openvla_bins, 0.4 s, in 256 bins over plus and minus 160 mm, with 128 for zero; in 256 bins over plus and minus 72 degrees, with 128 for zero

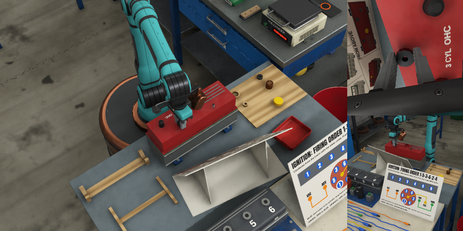R 26 27 1640, 7 58 81, -55 -65 51, 26. Camera 1553, -7 -58 -81

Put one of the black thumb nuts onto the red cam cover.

128 132 133 128 128 128 1
